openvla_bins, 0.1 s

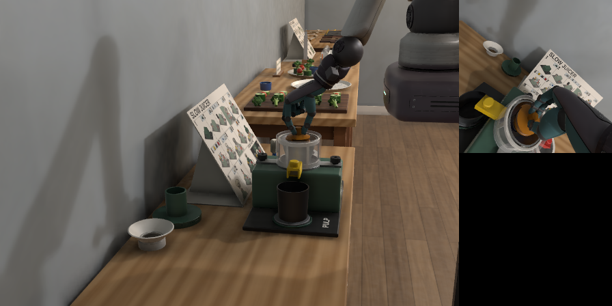R 182 -62 1447, 0 94 33, -97 -8 24, 7, tips 14 33 124, 24 56 125, 6 55 125, -10 43 56, -22 42 51. Base. Camera 603, -3 -95 -30

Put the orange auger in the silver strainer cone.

128 130 129 128 128 128 0 128 128 128 128 128 128 128 128 128 128 128 128 128 128 128 128 128 128
